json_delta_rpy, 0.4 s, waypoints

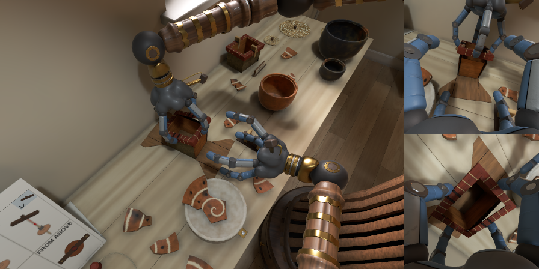R 740 -71 115, -28 7 -96, 22 98 0, 110, tips 0 -63 179, 78 3 178, -1 67 179, -79 3 178. L 579 -22 136, 95 -22 -23, 8 -55 83, 170, tips 0 95 179, 95 0 179, 0 -95 179, -95 0 179. Base. Camera 546 334 720, 17 -53 -83, -96 -29 -2

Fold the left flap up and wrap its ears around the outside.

{"right": {"position": {"x": 0.0, "y": -0.7, "z": -2.4}, "rotation": {"roll": -0.1, "pitch": 0.3, "yaw": 0.1}, "grip": 0.48, "thumb": {"thumb_x": 0.0, "thumb_y": 15.9, "thumb_z": -3.3}, "index": {"index_x": -45.2, "index_y": 8.5, "index_z": -9.0}, "middle": {"middle_x": -0.3, "middle_y": -46.9, "middle_z": -15.0}, "ring": {"ring_x": 45.7, "ring_y": 9.8, "ring_z": -9.1}}, "left": {"position": {"x": 7.5, "y": 6.3, "z": -0.7}, "rotation": {"roll": -6.7, "pitch": 5.7, "yaw": 1.9}, "thumb": {"thumb_x": 0.0, "thumb_y": 0.5, "thumb_z": -0.1}, "index": {"index_x": -0.4, "index_y": 0.0, "index_z": -0.1}, "middle": {"middle_x": 0.1, "middle_y": 0.0, "middle_z": 0.1}, "ring": {"ring_x": 0.1, "ring_y": 0.0, "ring_z": 0.1}}, "base": {"forward": -0.1, "left": 0.0, "turn_left": 0.0}}
